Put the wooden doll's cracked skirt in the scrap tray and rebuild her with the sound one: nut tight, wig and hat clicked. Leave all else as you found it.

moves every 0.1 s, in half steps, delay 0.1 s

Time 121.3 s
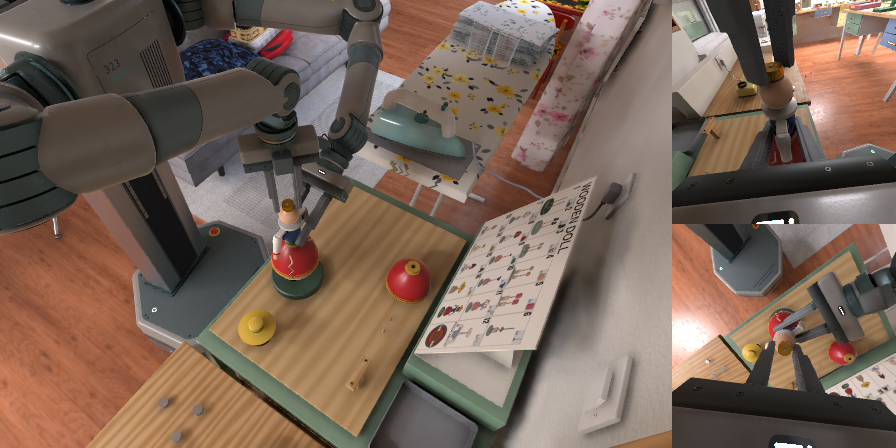C553 R478651377500600500597500523033e425561315 L477677375452550428417500556038e517618505

R498498500500574500500
R498498500500540500500
hold
hold
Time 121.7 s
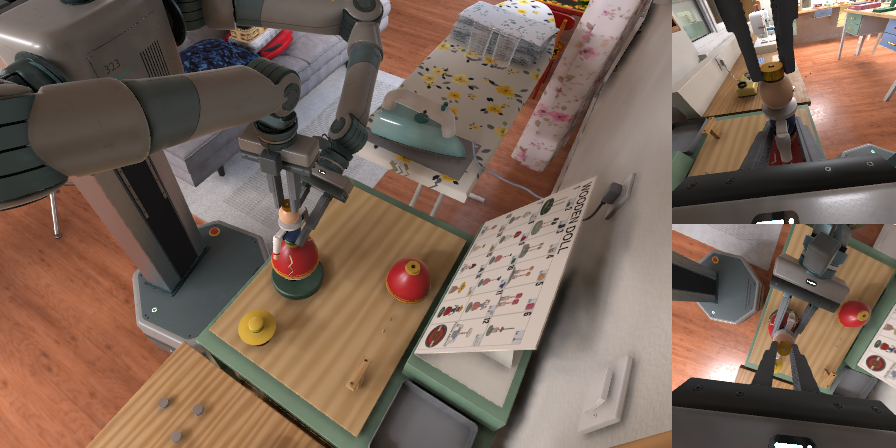C553 R479651377500600500593500463024e424557317 L477677375452549428417500556038e517618505

hold
hold
R498498500500450500500
R498498500500400500500e508528490
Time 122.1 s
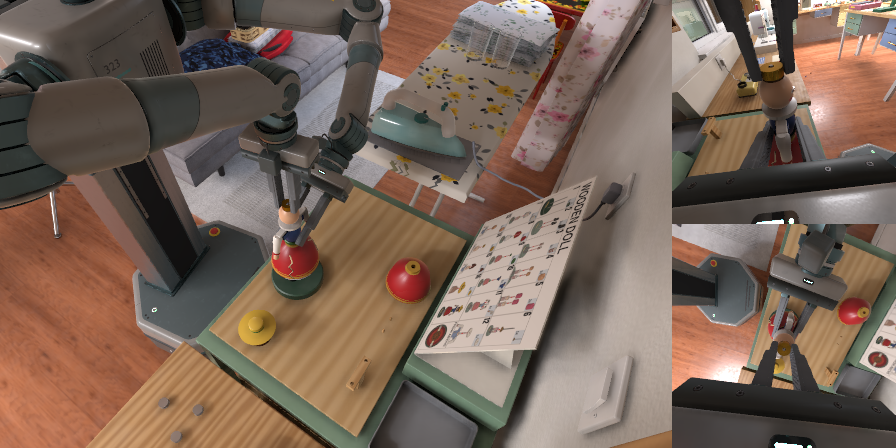C553 R479651377500600500592500461024e424557317 L477677375452549428417500556038e517618505

R498498500500360500500
R498498500500344500500
R496498500500342500500
R496498500500342500500e509542486
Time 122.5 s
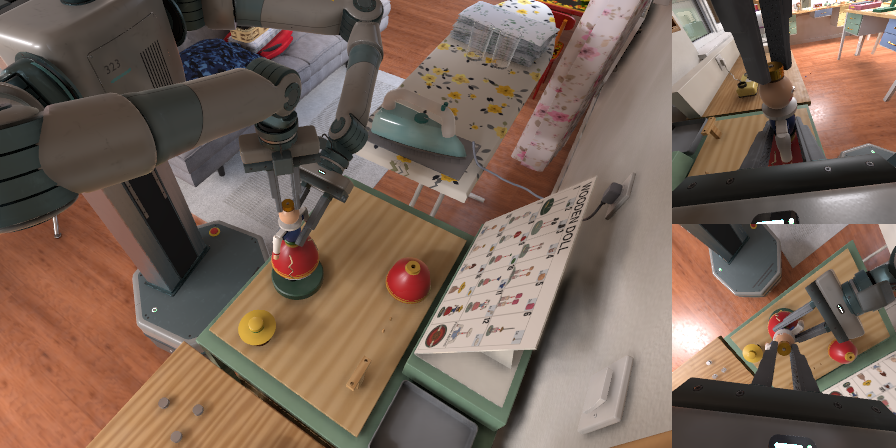C553 R479651377500600500595500532024e425562315 L477677375452549428417500556038e517618505

R496498500500342500500
R496498500500344500500
R496498500500344500500
R494498500500344500500e508536490
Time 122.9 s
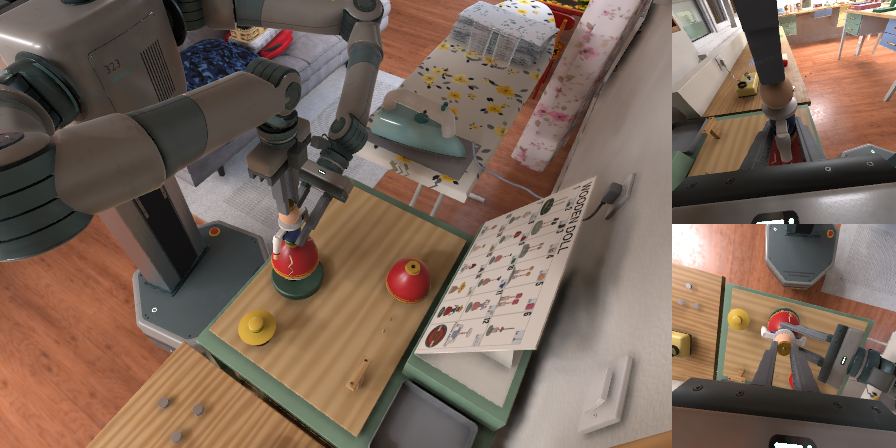C553 R479651377500600500538500593024e426568312 L477677375452549428417500556038e517618505

R494498498500344500500
R494498498500344500500
R494498498498344502500
R496498498498344502500e508532494
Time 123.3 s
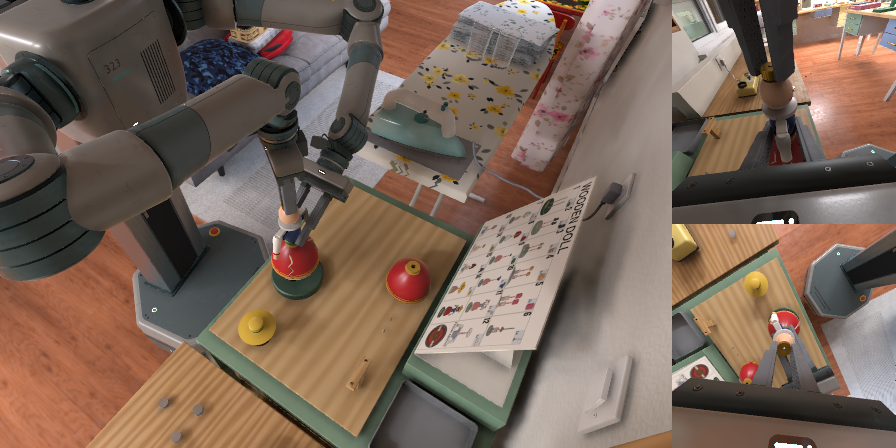C553 R479651377501600501455500590024e427574310 L477677375452549428417500556038e517618504

R496498498498344500500
R498498500498344500500
R498498500498344500500e508528498
R498498500498344500500
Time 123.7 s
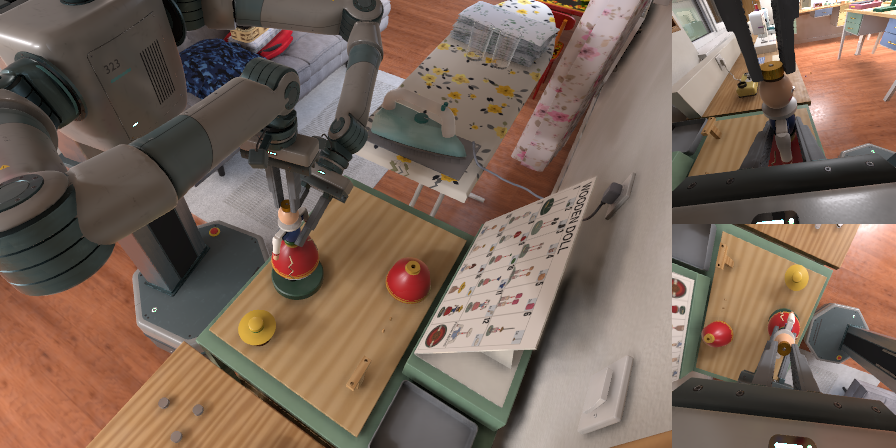C553 R478651377500600500403500526024e428579309 L477677375452550428417500556038e517618504

R498498498500344500500
R498498498500344500500e506526498
R498498498500344500500
R498498500498344500500
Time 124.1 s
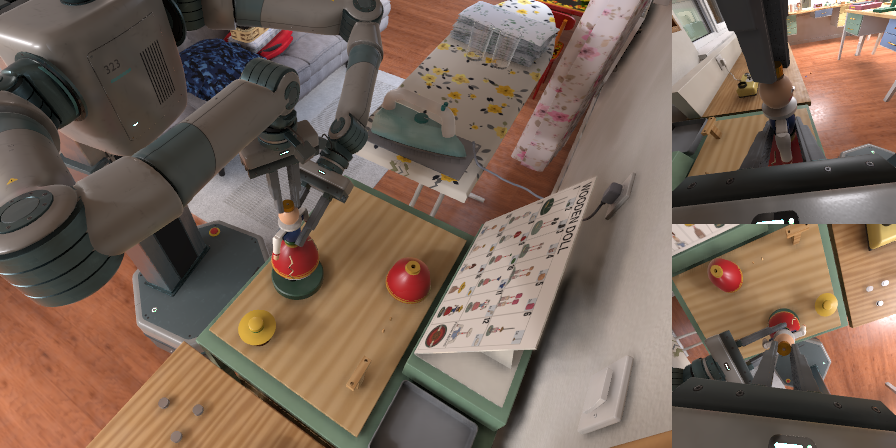C553 R478651377500600500417501444024e428583308 L477677375452549428417500556038e517618504

R498498500498344500500
R498498500498344500500e510524504
R498498500498348500500
R498498500498366500500
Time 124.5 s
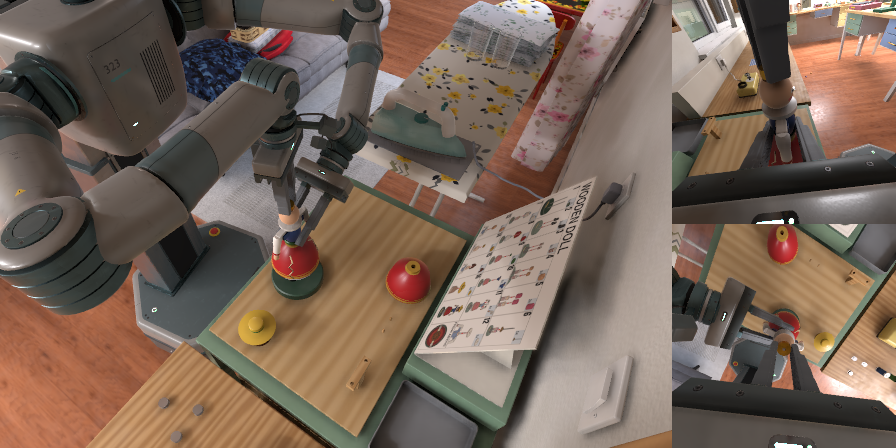C553 R478651377500600500487500401024e429587308 L477677375452549428417500556038e517618505

R498498500498392500510
R498498500498430500500
hold
hold
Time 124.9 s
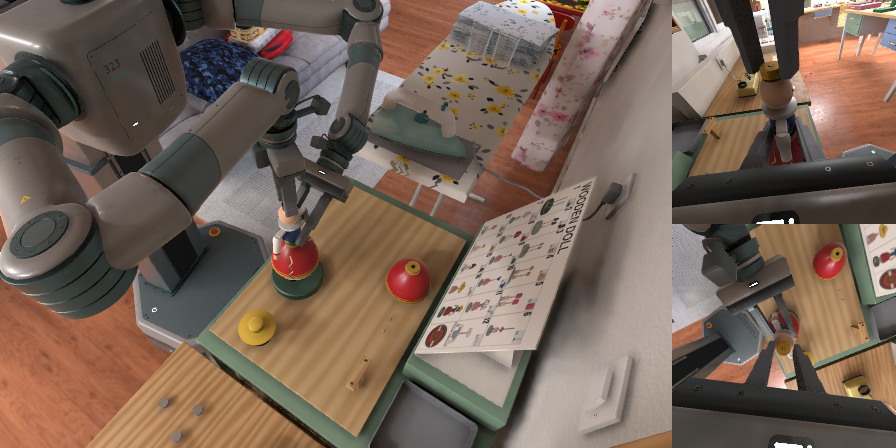C553 R478651377500600500542500409034e430590308 L477677375452549428417500556038e517618505

R498498502500504500500
R498498502500546500500e500490502
R500498502500592500500
R500498500500630500500
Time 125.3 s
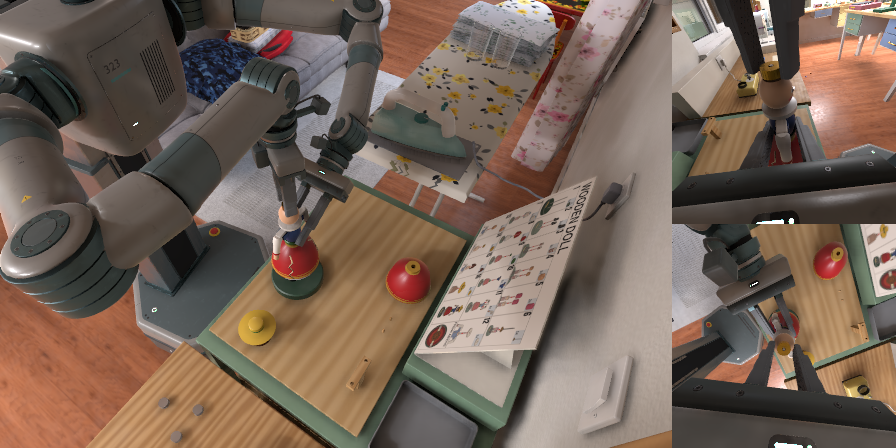C553 R478651377500600500540500408034e430590308 L477677375452549428417500556038e517618505

R498498500500648500500e496476502
R498498500500654500500
R498498500500656500500
R498498500500656500500
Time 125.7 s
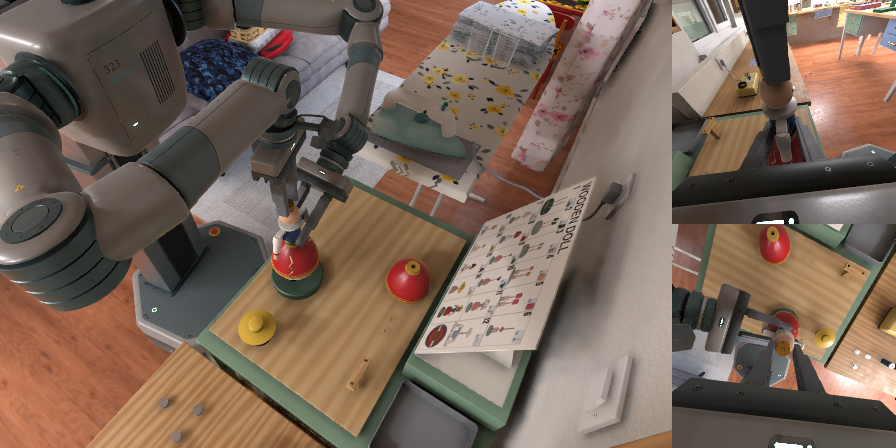C553 R478651377500600500458499409034e429586308 L477677375452549428417500556038e517618505

R498498502502656498500e496476504
R498500502502656498500
R498498500500656500500
R498498500500656500500e496474504
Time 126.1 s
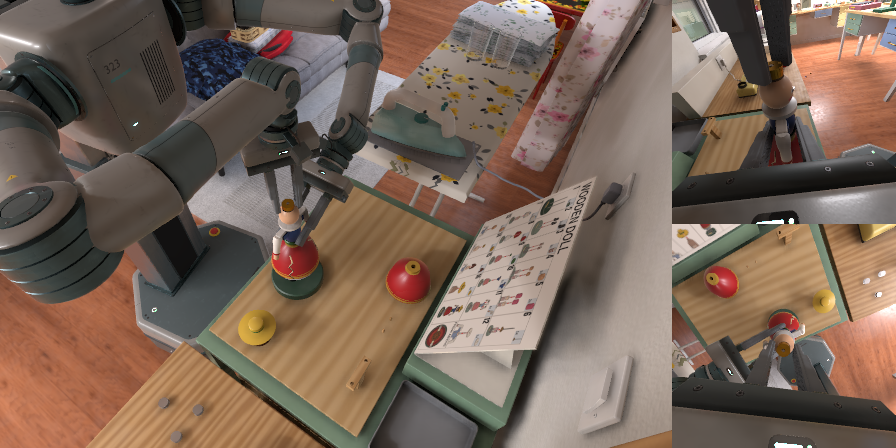C553 R479651377500600500404500472034e429582309 L477677375452549428417500556038e517618505

R498498500500656500500
R498498502500656498500
R498500502500656500500e496472506
R498498502500654500500
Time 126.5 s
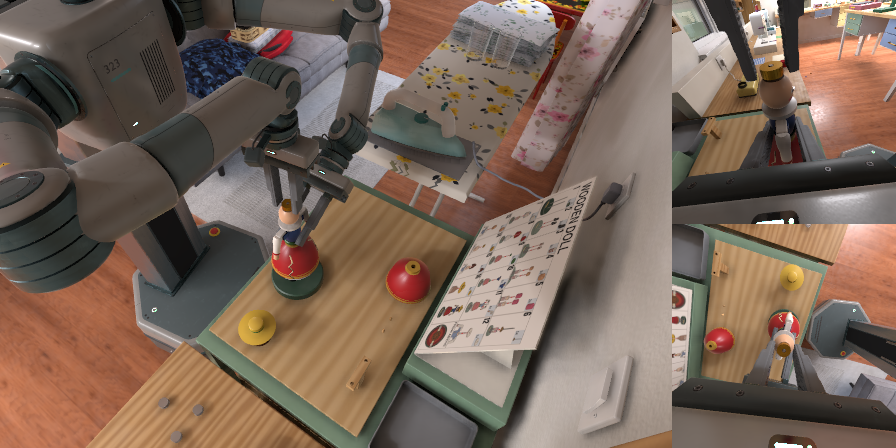C553 R478651377500600500415500553034e428578309 L477677375452549428417500556038e517618505

R498498500500656500500
R498498500500656498500e494470508
R498498500500656498500
R498498500500656498500
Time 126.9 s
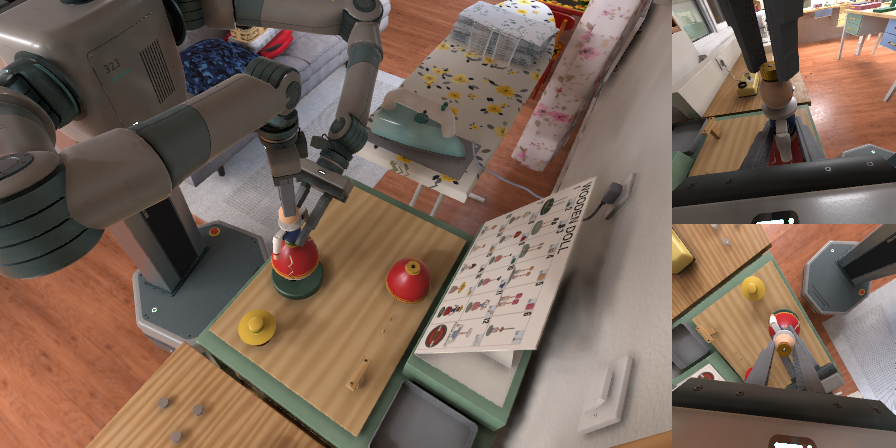C553 R478651377500600500484500599034e427573311 L477677375452549428417500556038e517618505

R498498500500656500500e497466512
R498498500500656500500
R498498500500656500500
R498498502500656500500e497464516
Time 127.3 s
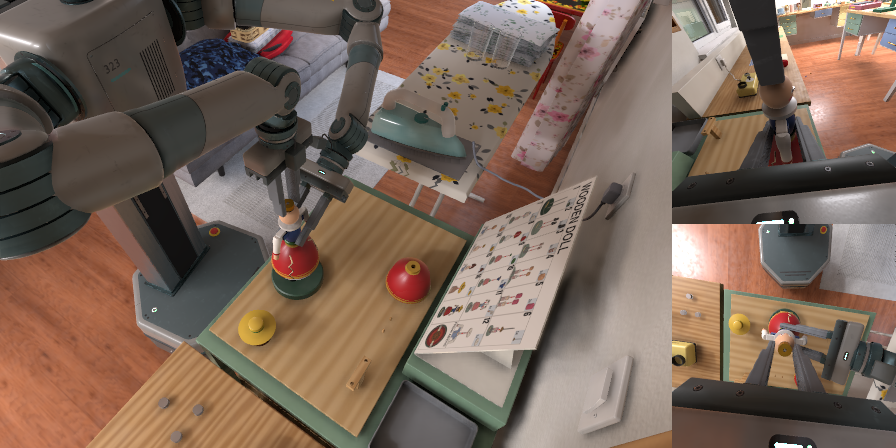C553 R478651377500600500564500577034e426567312 L477677375452549428417500556038e517618505

R498498502500658500500
R498498500500656500500
R500498500500640500500e497464520
R498498500500614500480
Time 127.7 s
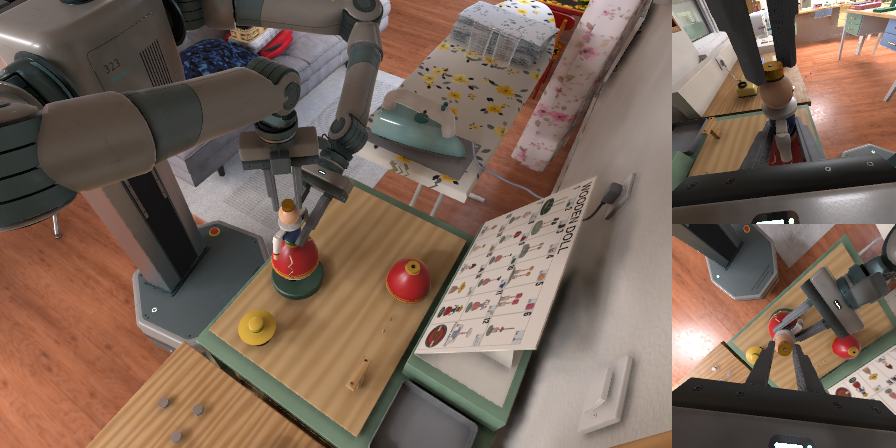C553 R478651377500600500600500502034e425561315 L477677375452549428417500556038e517618505

R498498500500574500500
R498498500500540500500
hold
hold
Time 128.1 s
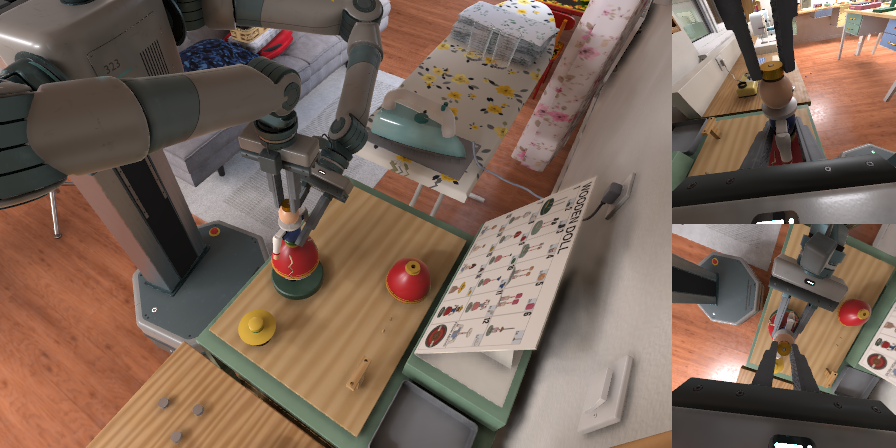C553 R478651377500600500593500463024e424557317 L477677375452549428417500556038e517618505

hold
hold
R498498500500452500500
R498498500500402500500
R498498500500362500500
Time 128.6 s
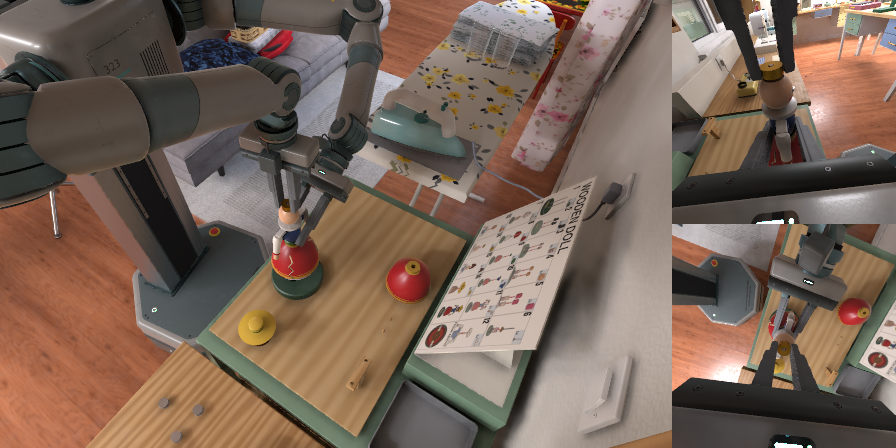C553 R479651377500600500594500465024e424557317 L477677375452549428417500556038e517618505

R498498500500346500500e509542484
R498498500500342500500
R498498500500340500500
R498498500500340500500
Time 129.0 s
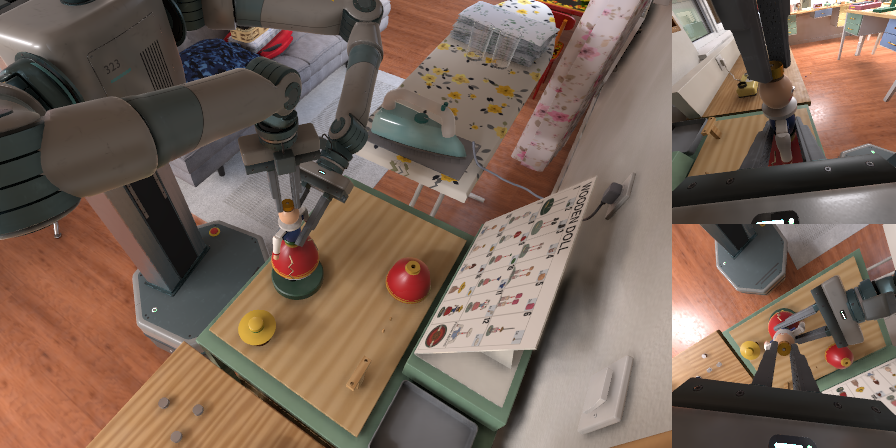C553 R479651377500600500595500531024e425564314 L477677375452549428417500556038e517618505

R498498500500340500500e509540488
R496498500500340500500
R496498500500338500500
R496498500500338500500e508536492
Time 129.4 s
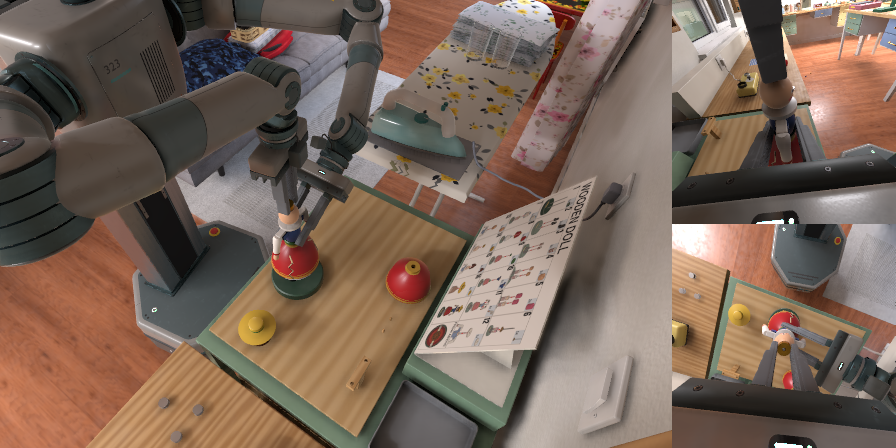C553 R479651377500600500538500593024e426570311 L477677375452549428417500556038e517618505

R498498500498338500500
R498498500498340500500
R498498500498340500500e510532496
R498498500498340502500
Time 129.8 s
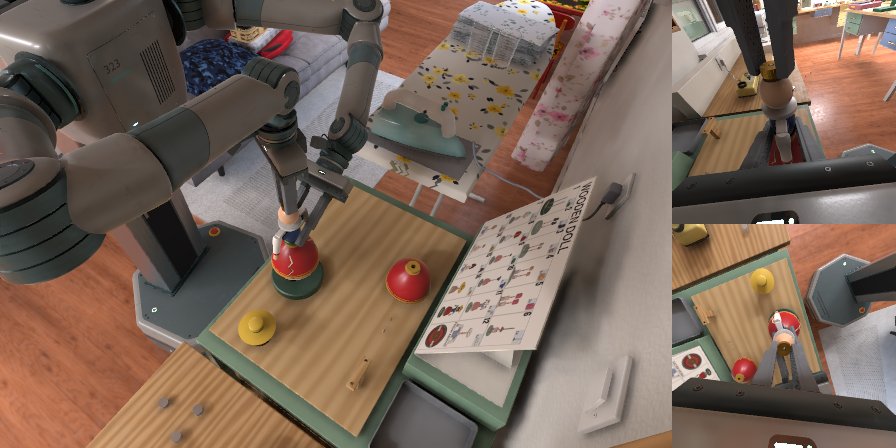C553 R479651377500600500443500582024e427575310 L477677375452550428417500556038e517618504

R498498500498340502500
R498498500500340500500e508530498
R498498500500340500500
R498498500500340500500
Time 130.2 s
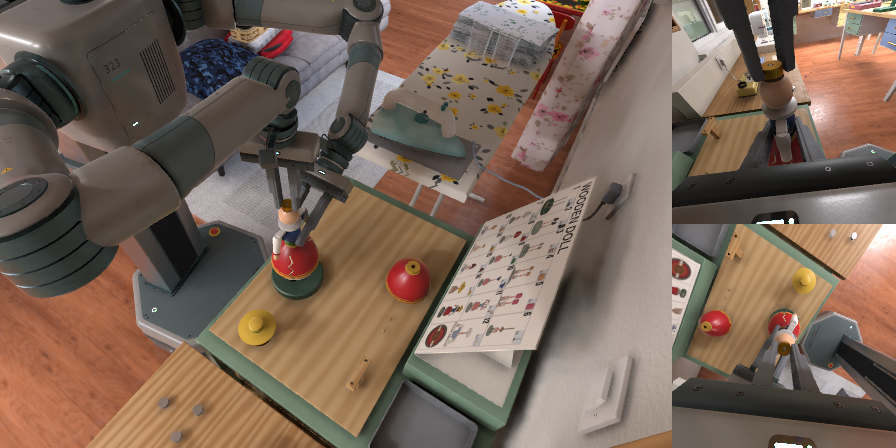C553 R479651377500600500400500509024e428580309 L477677375452549428417500556038e517618504

R498498500500342500500e506526498
R498498500498344500500
R498498500498346500500
R498498500498348500500
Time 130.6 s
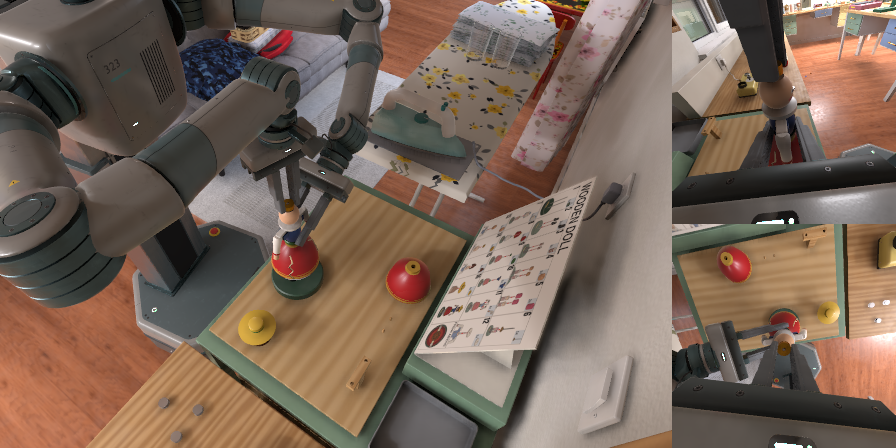C553 R479651377500600500428500430024e429584308 L477677375452549428417500556038e517618505

R498500500500348500500e506524500
R498498500500348500500
R498498500500348500500
R498498500500360500500
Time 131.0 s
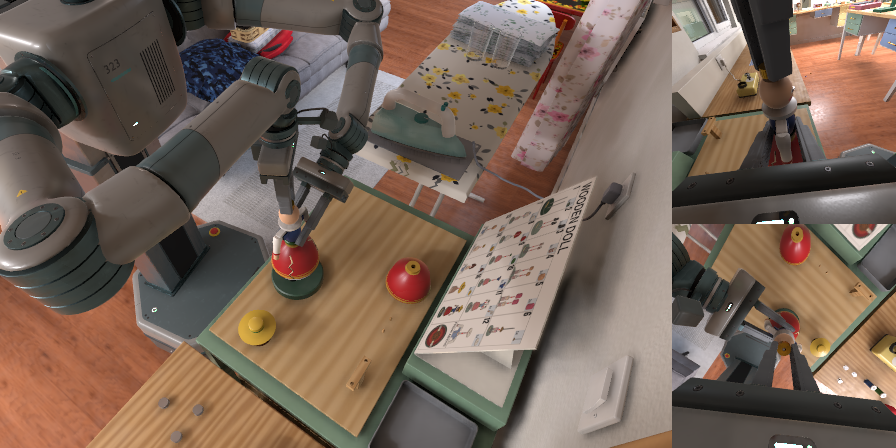C553 R478651377500600500493500400024e429588308 L477677375452549428417500556038e517618505

R498498500498382500500
R498498500498416500500
R498494500
hold
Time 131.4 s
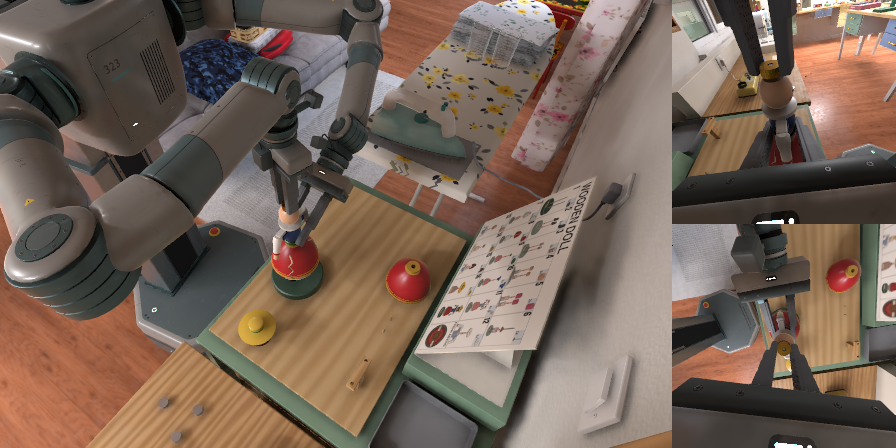C553 R478651377500600500566500424024e430591308 L477677375452549428417500556038e517618505

R498494500
R498496502500498500500e500496500
Re500496500
hold
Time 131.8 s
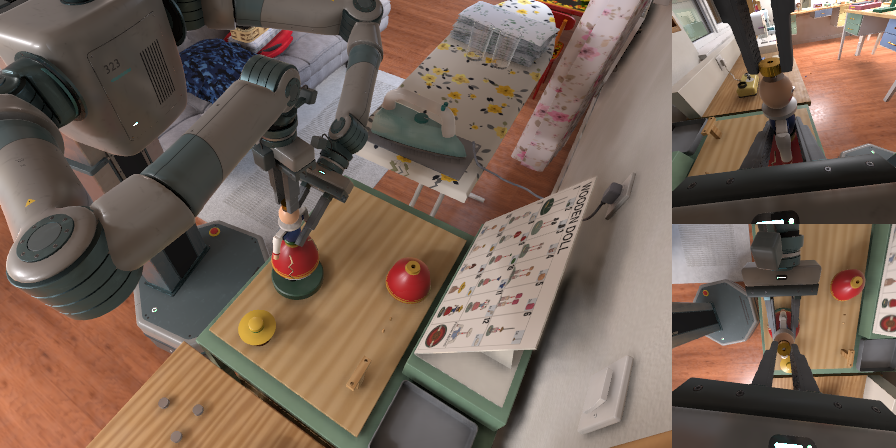C553 R478650377500600500572500431024e430591308 L477677375452549428417500556038e517618505

hold
hold
R500486500
R500474498
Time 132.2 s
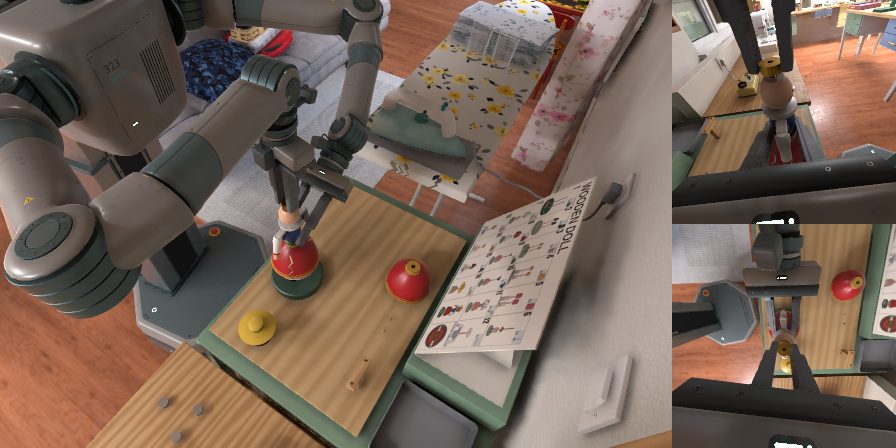C553 R478650377500600500572500431024e430591308 L477677375452549428417500556038e517618505

R506462490500504500500
R513460475500510500500
R530470447500516500500
R544482420500520500500
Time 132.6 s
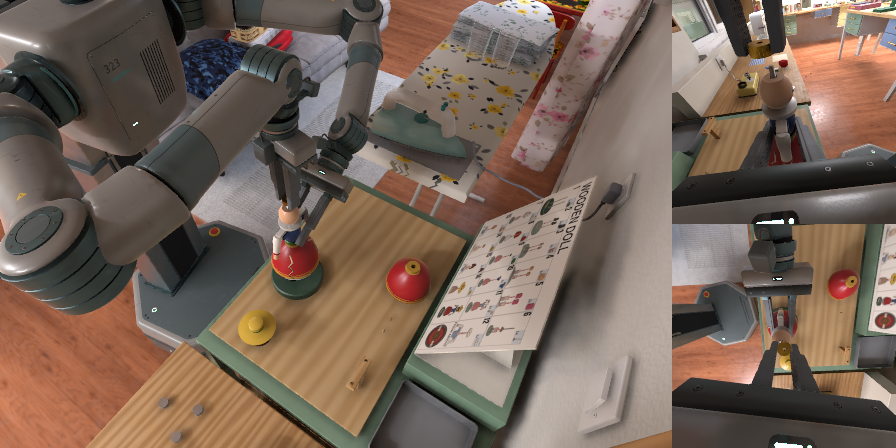C553 R479645376500600500571500430024e430588308 L477677375452549428417500556038e517618505

R559492393500524500500e475508479
R567498385500524498500e481528481
R557504399498520498500e499584488 L498502502
R539508428498514498500e522632503 L498500502
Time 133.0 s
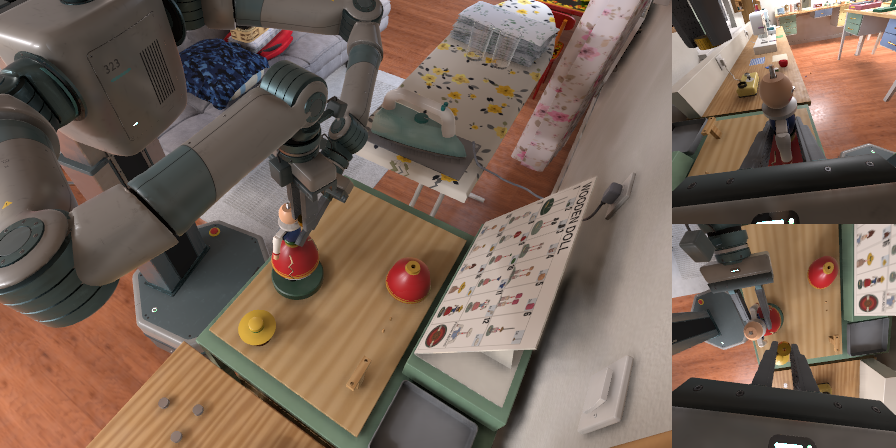C553 R489643359499600501561501421024e426589305 L477677375452549428417500556038e517618505

R520508459498510498500e529634513 L498496502e500500498
R507506482e523594515 L498492502
Re515544511 L496490502
hold
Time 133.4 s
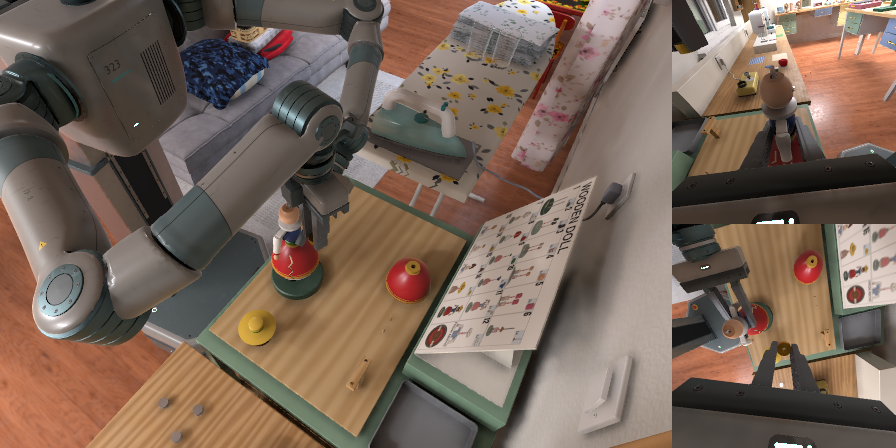C553 R493645352500600501557500418024e429607305 L477677375452550428417500556038e517618505

L496494502
hold
hold
hold
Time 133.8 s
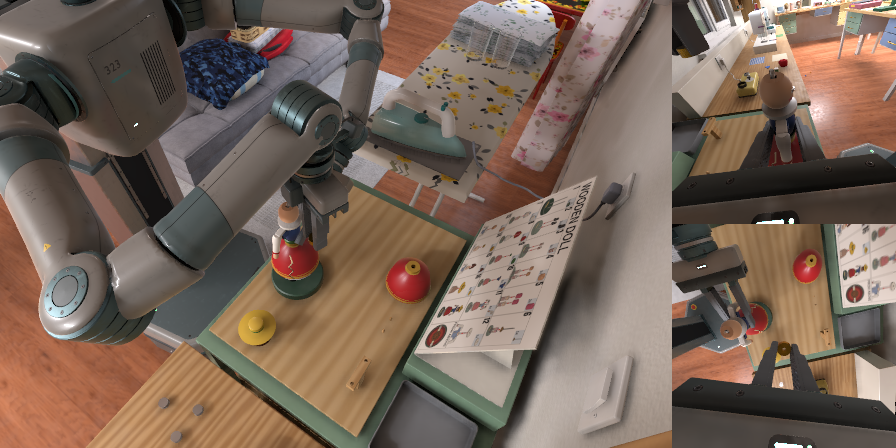C553 R493645352500600500557500418024e429609306 L477676375452550428417500556038e517617504

hold
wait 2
R502500496500504500500
R507504486500510500500e498490498
R519512469500520500500e492474490
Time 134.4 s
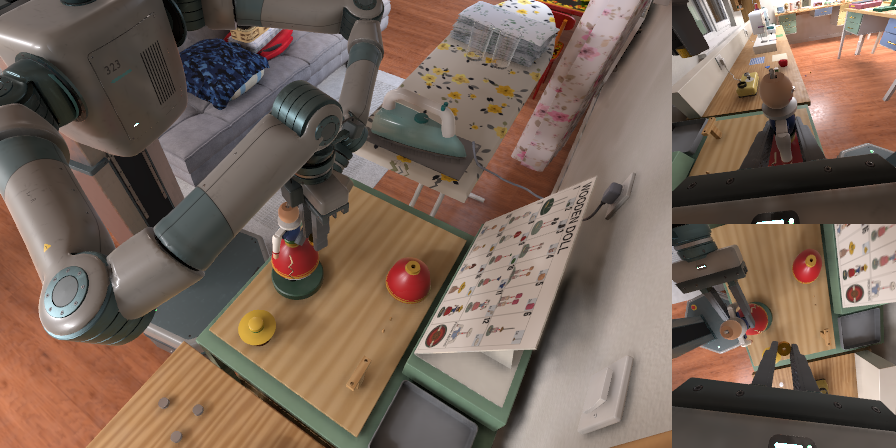C553 R493645352500600500556500417024e429609306 L477677375452550428417500556038e517617505

R528524453500530500500e483460487 L498496500e500504498
R533548442500538500500e481462487 L498490500
R533572440500544500500e481488487 L498482502
R526602451500542498500e488522491 L498466502
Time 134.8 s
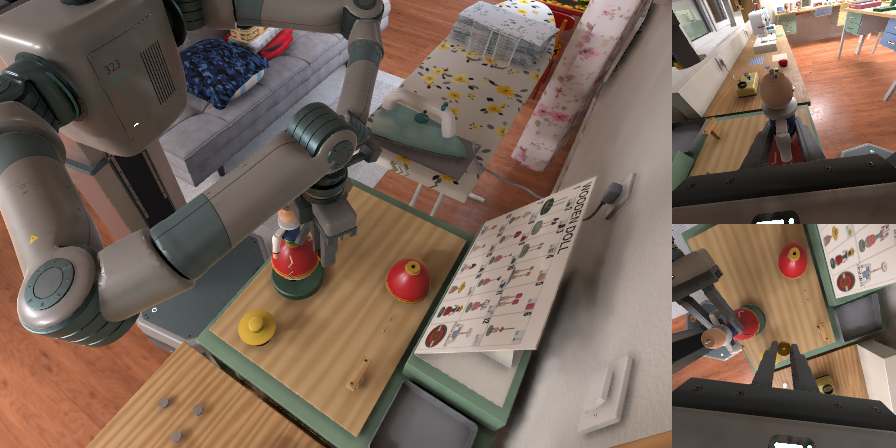C553 R498650345499600500542500409024e427604304 L477676375452550428417500556038e517617504

R516626467500536498500 L498450502
R507642484500530498500 L498434502
R502648494500526498500 L498424502
R498648500500524498500 L498418502
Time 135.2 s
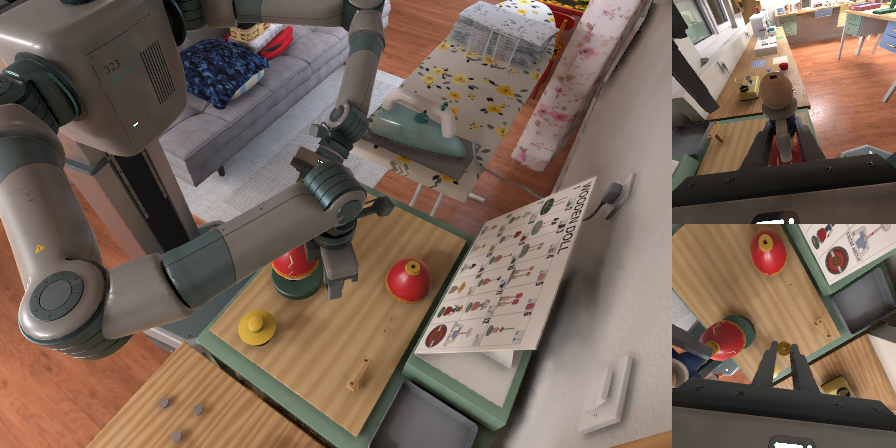C553 R501667339499600500525501403024e425609303 L477670375452550428417500556038e518612505

R498650502500520498500 L498416502
R498650502500514498500 L500414502
R498650502500510500500 L500416502
R498644502 L498420502
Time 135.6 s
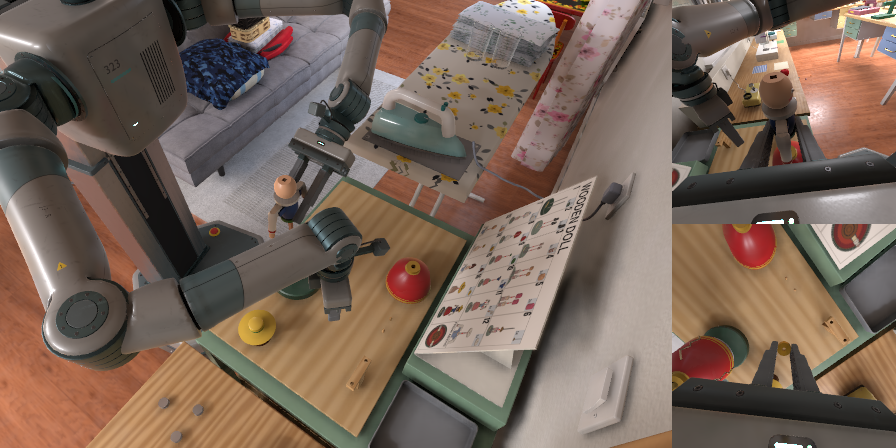C553 R501694339500600501513501401024e424622303 L477656375452550428417500556038e518603506

R498636502 L498428502
R498612504 L498442502
R498586502 L498460502
R498556500 L498476502
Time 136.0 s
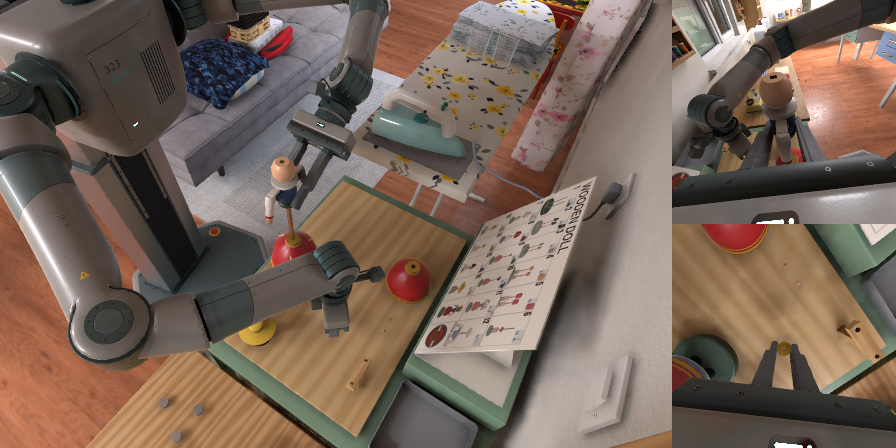C553 R501713339499600501511501401024e424633306 L477646375452550428417500556038e517596507

R498536500
R498518502
hold
hold
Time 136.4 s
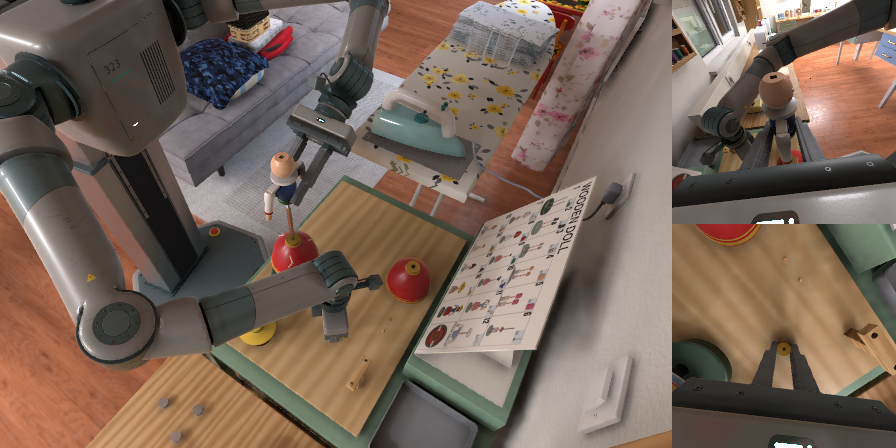C553 R501721339499600500511501401024e424637307 L477643375452550428417500556038e517595507

hold
hold
R498498500500500500513 L500498510
R498496500 L505498520
R498486500 L514496539e498508538
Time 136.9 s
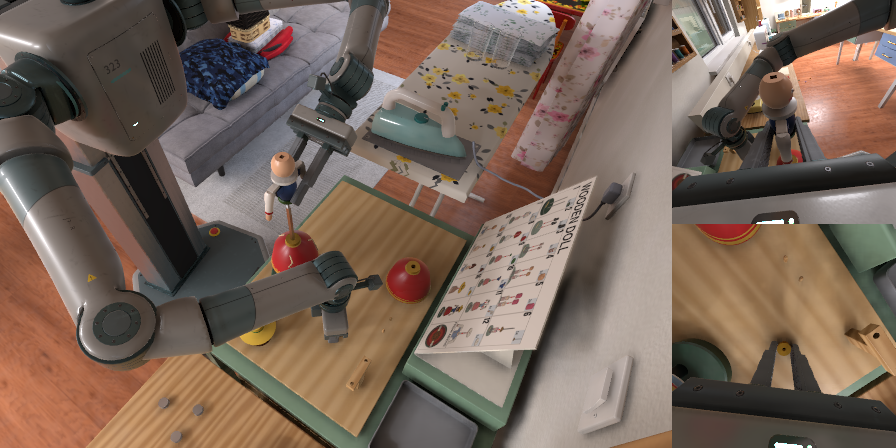C553 R501721339500600500511500401026e424637307 L477643376452550428417500556038e517595508

R498470502 L523494561e495512558
R494440500500498498500 L532492587e488512589
R488412501500498494512 L539492608
R472386495501496488500 L548490624
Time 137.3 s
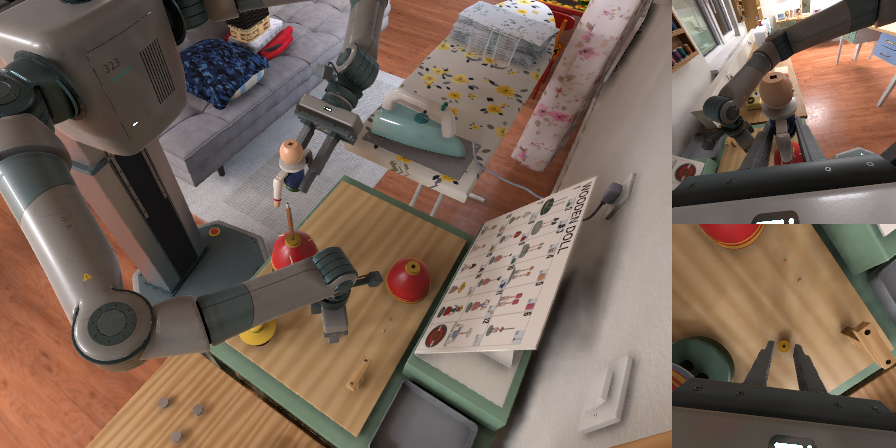C553 R500716339500600500511500401048e423635307 L481643385452550428417500555038e516596516

R456372492503494482516 L550488632
R435374487505492476500 L550490634
R419382486507488470517 L548490628e459520612
R410388492506486466500 L543492614e460514596
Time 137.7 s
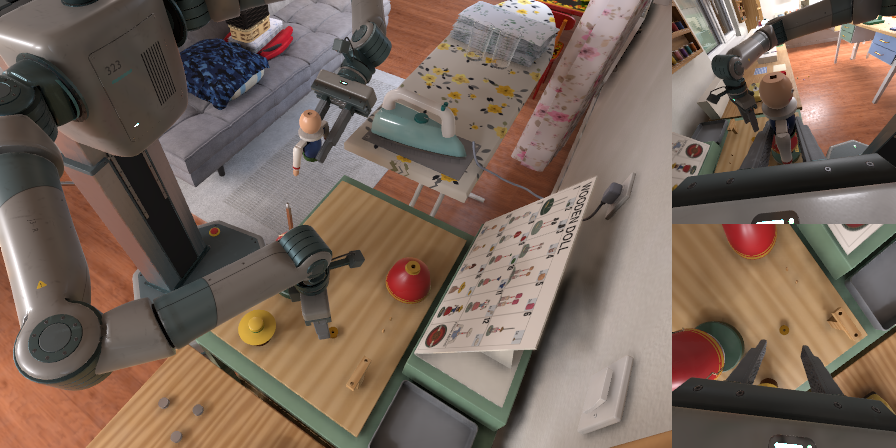C553 R495700338508600501514500401065e414627298 L488641403452550428417500555038e511599536

R404394504508482464515 L536492594e465508576
R407400530510478463500 L527494571
R415410556512472463512 L518496547
R428422587512466465500 L509496528
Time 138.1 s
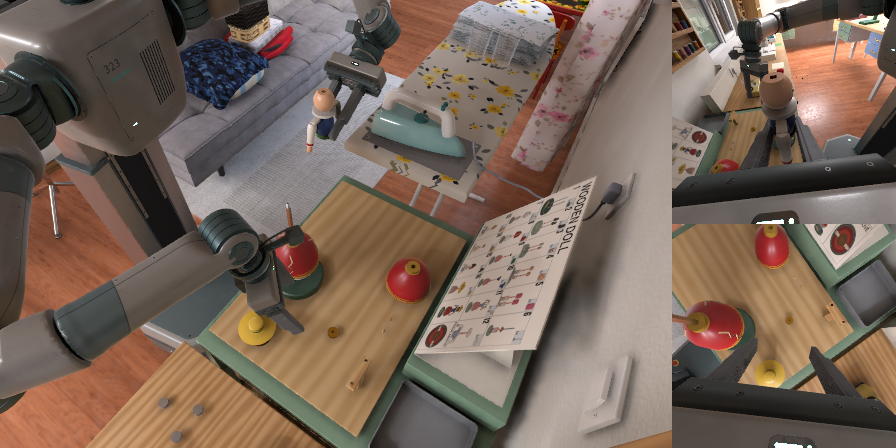C553 R480680339530595508524500403108e391621288 L495640420452550428417500555038e505601550

R441434611514462467509
R452446628515462471500
R462458634513462473504
R482482625511468477500
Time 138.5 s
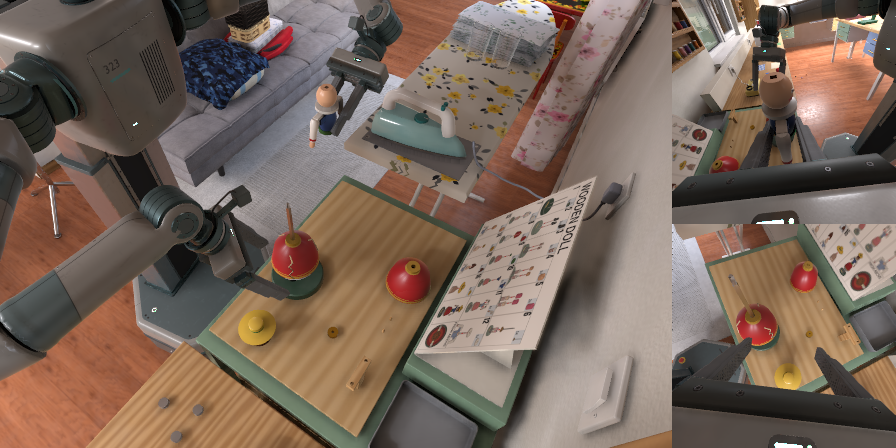C553 R471670355543588521543500410122e379619285 L496640423452550428417500556038e504601553

R497508606509474484500e535530510
R509526574508484490500e537528512
R514530547e531526511
hold
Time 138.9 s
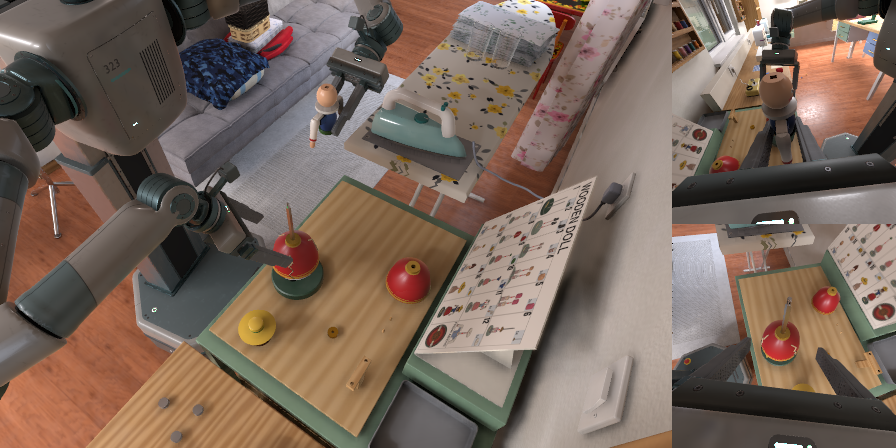C553 R470671371547583530554500416122e383623286 L496640423452550428417500556038e504601553

R505512512
R500502504
L498498500
hold
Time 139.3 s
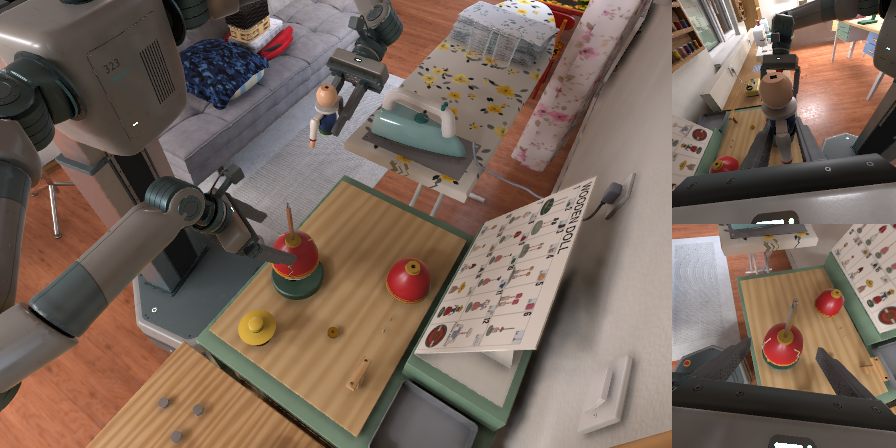C553 R471673373548582532555500416122e385625287 L496640423452550428417500556038e504601553

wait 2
R504508504
R510520508500500500496
R521538515
R529552519500500500496
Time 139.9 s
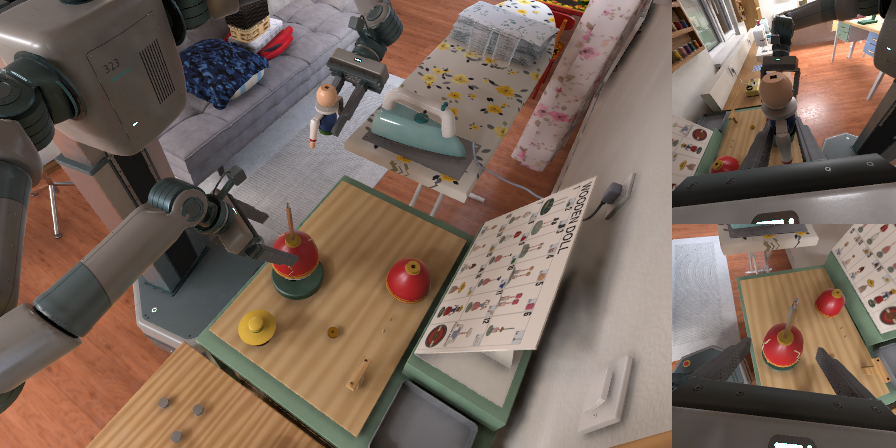C553 R472675374548582532555500416122e386626287 L496640423452550428417500556038e504601553

R535560522
R535562524500500500495
R531554521
R523542517
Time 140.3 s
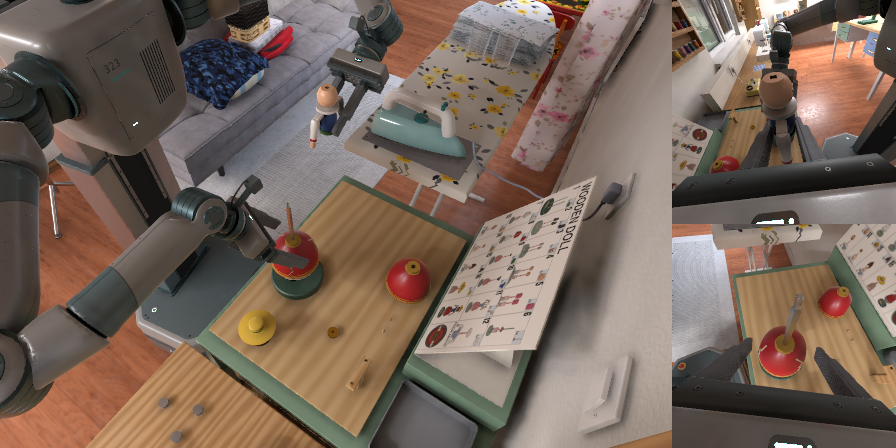C553 R477683376547582532555501417116e391632290 L496640423452550428417500556038e504601553

R513526511
hold
R500504502
hold
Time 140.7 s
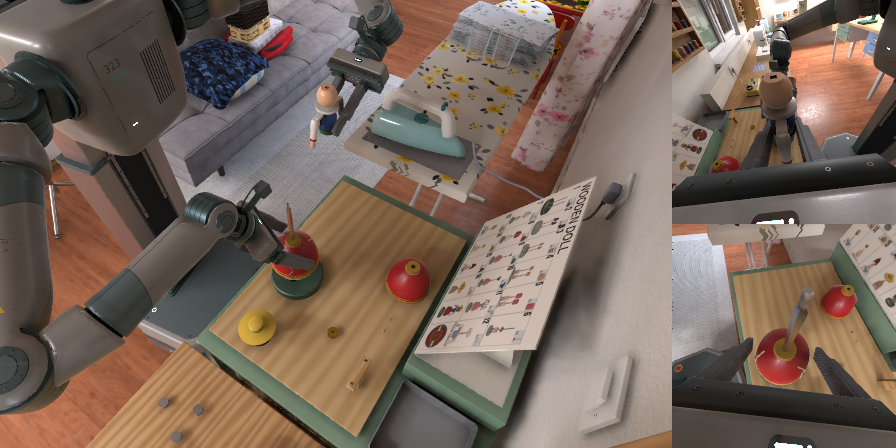C553 R480689379547582532555501416113e394636292 L496640423452550428417500556038e504601553

hold
R498498500500500498496
hold
R498498502500500500496
R498498500500500500496
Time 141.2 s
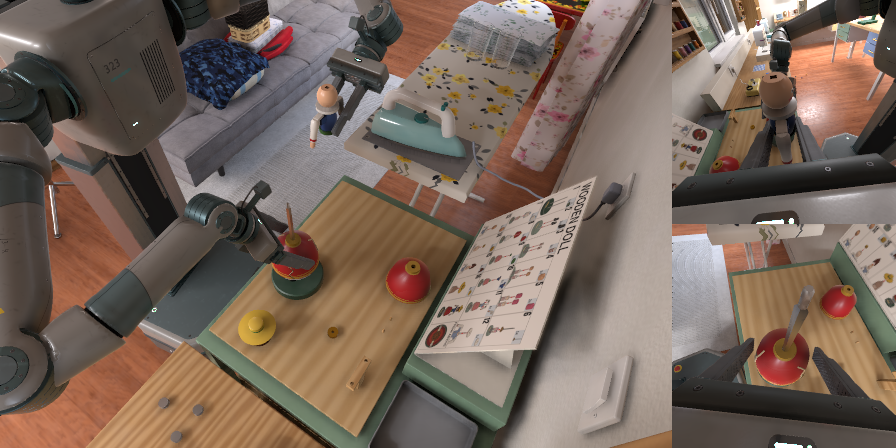C553 R480689379548582532555500416109e394636292 L496640423452550428417500556038e504601553

R498498500498500500496
R498498500498500500496
R498498500500500500496
R498498500500500500496
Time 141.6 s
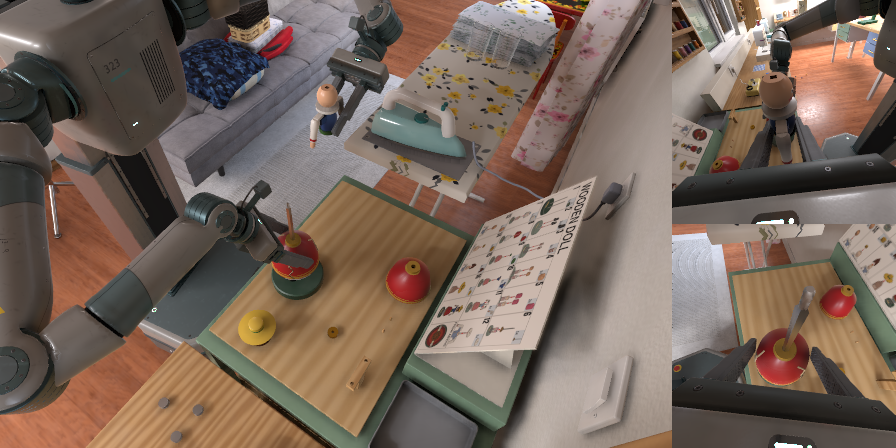C553 R480689379548582531555500416101e394636292 L496640423452550428417500556038e504601553

R498498500500500500496
R498498500500500500496
hold
R498498502500500500496
hold
R498498500500500500505
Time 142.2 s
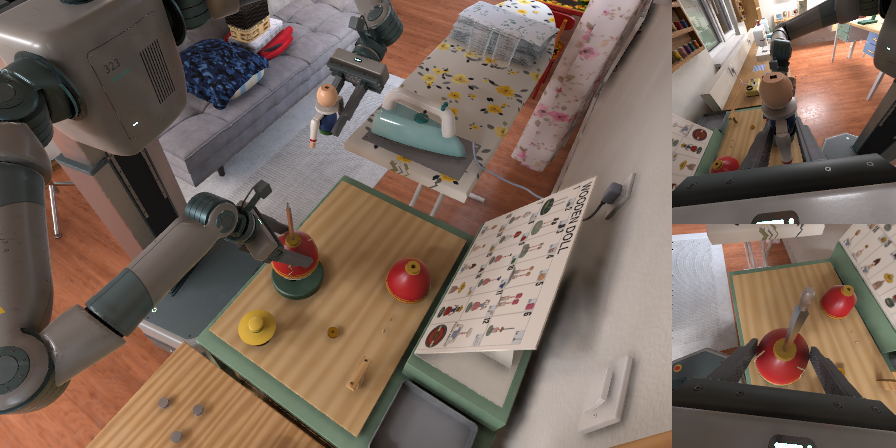C553 R480689379547582531555500417097e394636292 L496640423452550428417500556038e504601553

R498498500
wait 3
R498488500
R498474500
R498452500
R498430500
